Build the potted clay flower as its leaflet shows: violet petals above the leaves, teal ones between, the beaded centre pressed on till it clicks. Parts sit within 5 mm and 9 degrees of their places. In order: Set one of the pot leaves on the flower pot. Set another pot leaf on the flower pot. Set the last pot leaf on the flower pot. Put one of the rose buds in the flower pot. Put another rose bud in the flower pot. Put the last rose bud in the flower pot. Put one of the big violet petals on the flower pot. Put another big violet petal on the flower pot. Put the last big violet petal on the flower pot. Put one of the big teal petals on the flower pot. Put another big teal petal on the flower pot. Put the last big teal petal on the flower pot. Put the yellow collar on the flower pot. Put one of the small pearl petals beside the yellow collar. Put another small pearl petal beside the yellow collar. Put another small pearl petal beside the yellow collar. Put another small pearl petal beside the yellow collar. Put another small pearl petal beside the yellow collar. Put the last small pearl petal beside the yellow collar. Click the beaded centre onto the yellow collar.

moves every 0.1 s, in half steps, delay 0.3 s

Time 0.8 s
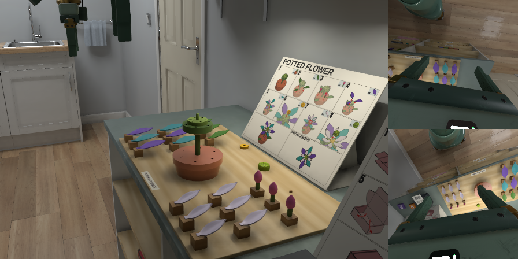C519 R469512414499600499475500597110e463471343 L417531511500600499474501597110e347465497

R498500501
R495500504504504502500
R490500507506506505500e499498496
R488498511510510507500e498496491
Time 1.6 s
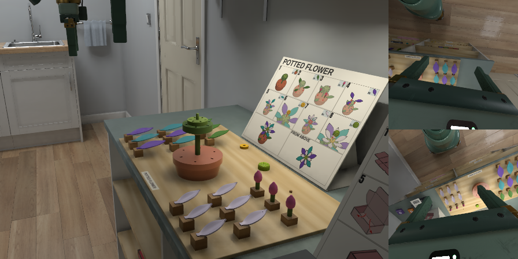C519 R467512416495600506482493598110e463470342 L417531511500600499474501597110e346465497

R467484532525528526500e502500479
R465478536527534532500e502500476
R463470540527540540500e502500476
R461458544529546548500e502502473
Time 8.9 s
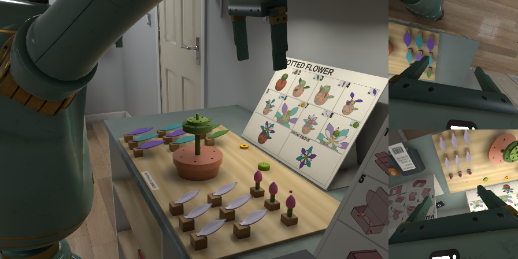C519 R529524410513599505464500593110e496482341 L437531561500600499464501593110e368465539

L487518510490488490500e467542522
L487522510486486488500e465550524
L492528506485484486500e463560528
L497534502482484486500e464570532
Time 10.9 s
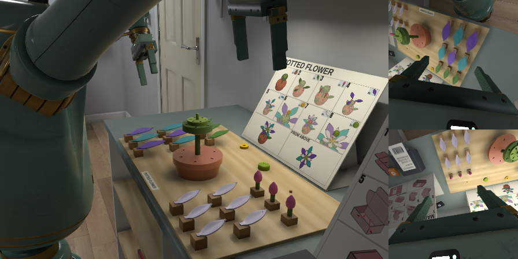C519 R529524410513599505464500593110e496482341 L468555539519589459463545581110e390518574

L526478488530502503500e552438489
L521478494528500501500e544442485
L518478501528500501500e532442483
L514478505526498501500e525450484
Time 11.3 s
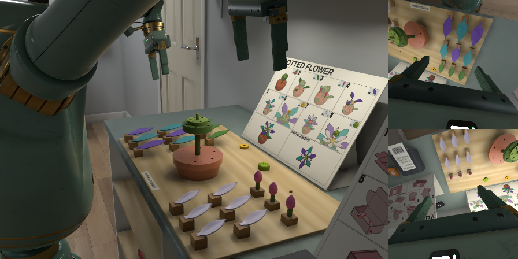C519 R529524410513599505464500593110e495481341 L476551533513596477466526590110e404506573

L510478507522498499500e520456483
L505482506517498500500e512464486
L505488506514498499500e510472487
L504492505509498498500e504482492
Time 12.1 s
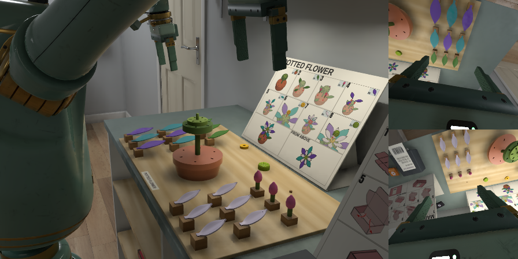C519 R529524410513599505464500593110e495481341 L481544535513599505464500593110e411491568

R507524500 L515516496500500503500
R517554500500500497460 L534536492499500506460
R529588498501500494460 L558562484497500512460
R536608498502500493460 L573576480493500518460
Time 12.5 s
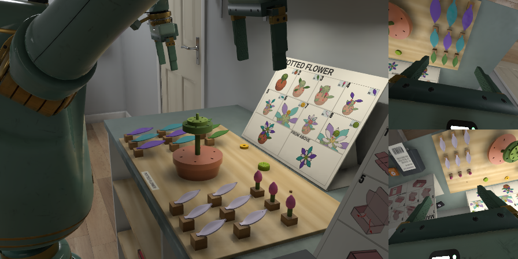C519 R529524410513599505464500593110e495481341 L481545535513599505464500593110e411492568

R537618500504500492460 L576584478490500523466
R538620501504500489467 L576586478489500526500
R538620501506498488500 L576586478489500526500
R537622500506498488500 L579586478491500524500
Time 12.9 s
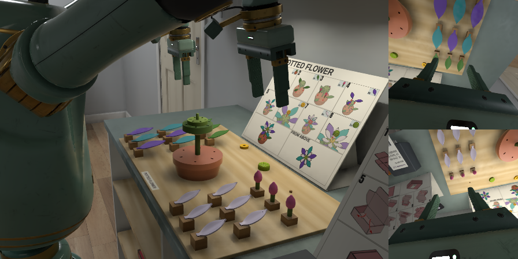C519 R536547410517598506464500593039e501493339 L496560531500600500464500593046e432495563

R538622501504500489500 L579586478491500522500
R536616505504500489500 L574584479493500518500
R529596506 L555574484496500511500e564580442
R519568506 L534558489
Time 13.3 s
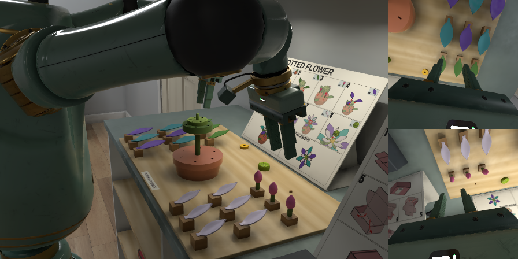C519 R544572410524597509464500593036e506506338 L512578526481598493464500593046e455506551

R508536504 L515532496
L504510499
hold
R500498500
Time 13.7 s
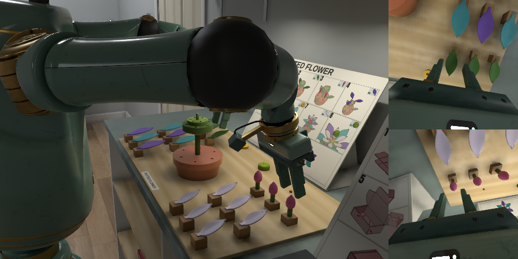C519 R548588411526596510464500593036e509513341 L520591524475596491464500593046e465519541

hold
hold
hold
R500498500 L500496500
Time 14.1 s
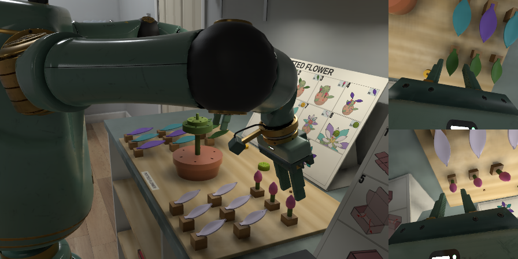C519 R548588411527596510464500593036e509513341 L520591524476597491464500593046e465519542

hold
hold
hold
L496512498
L495526496498498501500
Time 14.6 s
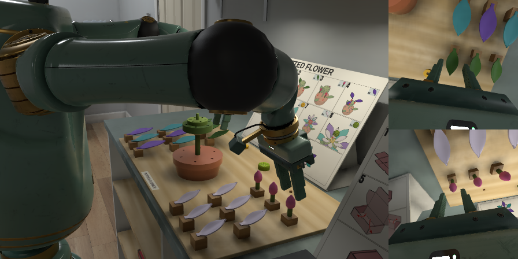C519 R549588411527596510464500593036e509513341 L521591524476597491464500593046e465519542

L495534496
L499530498500498500500
L499518498
hold
hold
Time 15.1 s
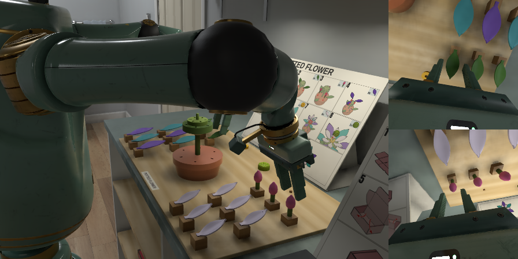C519 R549588411527596510464500593036e509513341 L520596524475596490463500593046e465522541

L498500501500498500476
hold
L499500498500500500500
L499498498
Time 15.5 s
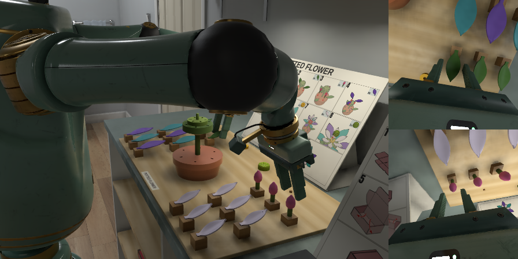C519 R549588411527596510464500593036e509513341 L520598524476596490462500593039e465523541

hold
hold
hold
hold
hold
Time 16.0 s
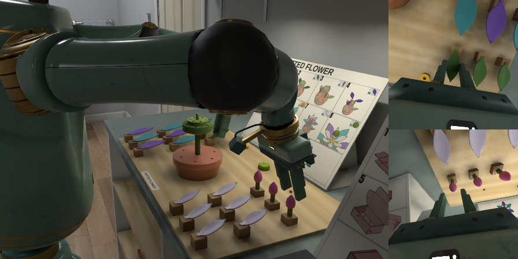C519 R549588411527596510464500593036e509513341 L520598524476596490462500593029e465523541

hold
L498482497
L498466497
L498454497
L494452492500494500500
L481452472499468498500
L466456445500440497500
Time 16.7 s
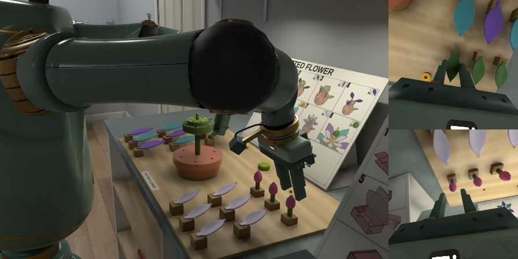C519 R549588411527596510464500593036e509513341 L520593523476597490462500593029e464519542

L457466430500416497500e461442534
L454478422500404497500e461450532
L458490417500402497500e468464524
L461498414500410497500
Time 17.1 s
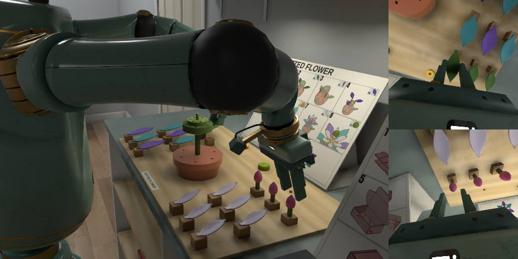C519 R549588411527596510464500593036e509513341 L515584516481597485437500578029e459509548

L470508423499438498500
L480512440499472498500
L490510467500492500500
hold
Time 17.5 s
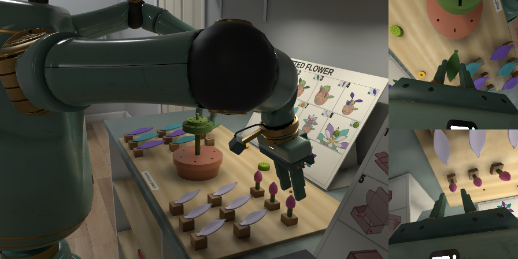C519 R549588411527596510464500593036e509513341 L508582501494597478404500528029e454503550

L499500498
hold
hold
hold
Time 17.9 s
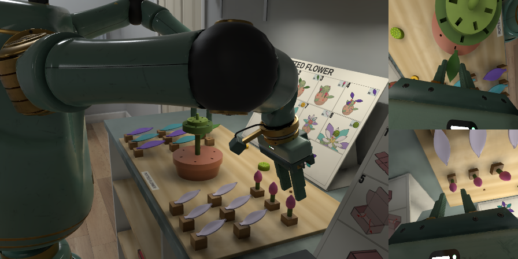C519 R549588411527596510464500593036e509513341 L505584493497597478401500516029e456502548

L500504493493498500500
L499510486488496501500
L500510490
L499508496497500500500
L499506498
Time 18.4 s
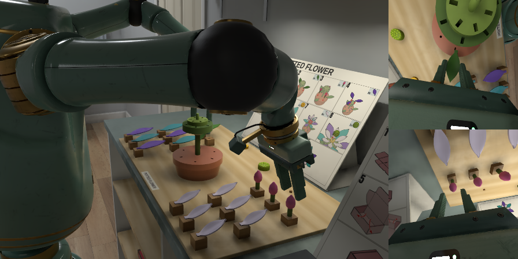C519 R549588411527596510464500593036e509513341 L505585491497596474401500515029e456503549

L498508501
L498508501
L499508498
L499506498
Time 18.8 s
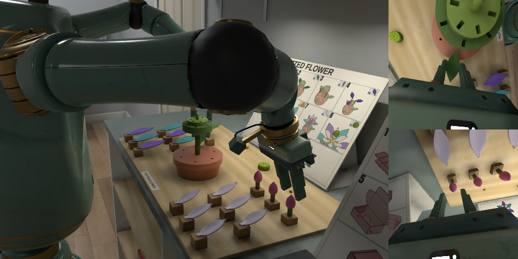C519 R549588411527596510464500593036e509513341 L505587491497596472401501515029e456505549

hold
hold
hold
L498506501497500500500
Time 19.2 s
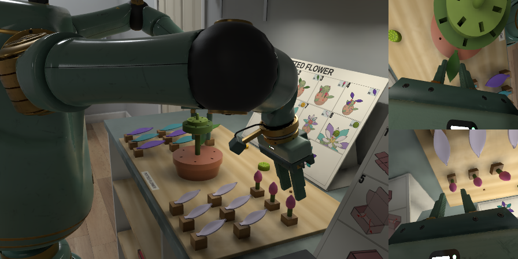C519 R549588411527596510464500593036e509513341 L505588491497596473401501515029e457506549

L498510501496500501500
L500510500
L499504498500500500512
hold
hold
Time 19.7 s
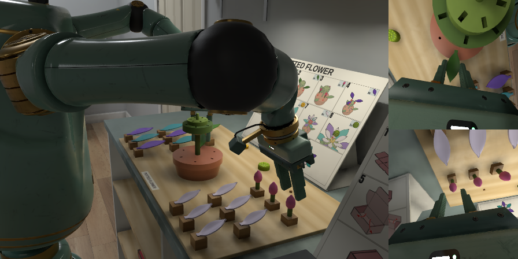C519 R549588411527596510464500593036e509513341 L505590491496595470401501515029e456508550

hold
L500498503
L501488512
L502478526500500500506
L505472544500508500500
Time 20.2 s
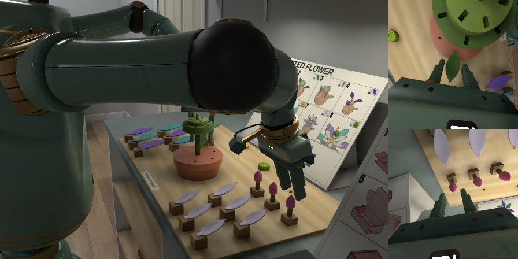C519 R549588411527596510464500593036e509513341 L505590491496596471401501515041e456507549

L508474561500522500500
L514484582501550502500
L516494601504576502500
L518502607504590499500
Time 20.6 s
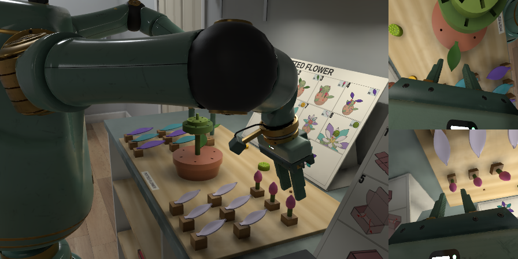C519 R549588411527596511464500593036e509513341 L507585499495596471402501522047e453507553

L518506607504594499500
L519510606504588499500
L521514604504578499500
L516520581503550500500
